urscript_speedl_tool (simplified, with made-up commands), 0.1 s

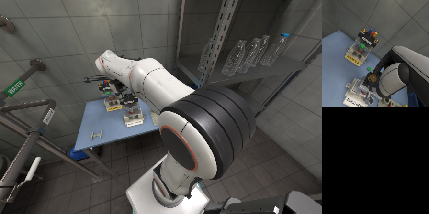R -254 433 533, 0 100 0, -31 0 95, 15, tips 21 41 177, 22 91 179, 9 64 99, -14 59 89, -31 58 80. Base. Camera 1461, 0 70 71, 100 0 0

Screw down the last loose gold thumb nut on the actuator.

speedl(in_tool([0.000, 0.000, 0.000, 0.00, 0.00, 0.00]), a=5)
rq_move(228)
set_thumb([-0.073, 0.024, 0.009])
set_index([0.062, -0.027, 0.008])
set_middle([0.000, 0.000, 0.000])
set_ring([0.000, 0.000, 0.000])
set_little([0.000, 0.000, 0.000])
set_base([0.000, 0.000, 0.00])
